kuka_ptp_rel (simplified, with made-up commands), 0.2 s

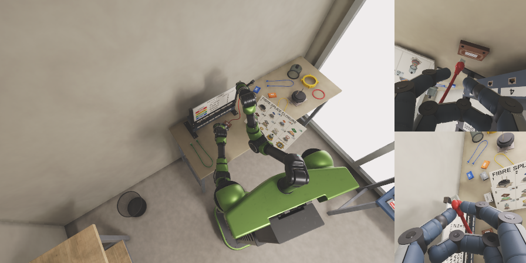R joints -15 46 109 -23 -84 151, 720 -186 1400, 51 -50 -70, -86 -35 -38, 0, tips 0 -14 147, 12 8 143, -12 -22 97. L joints -21 23 73 -14 -47 -96, 703 -68 965, 33 -64 -69, 78 60 -18, 0, tips 0 12 146, 12 -21 146, -12 21 97. Torso joints 728. Base. Camera -32 371 2552, 43 -11 -89, -34 -94 -5

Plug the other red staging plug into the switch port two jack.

R: GRIP(0.5)
L: PTP_REL {A1 -0.67, A2 1.64, A3 -4.54, A4 -1.46, A5 2.63, A6 2.00}
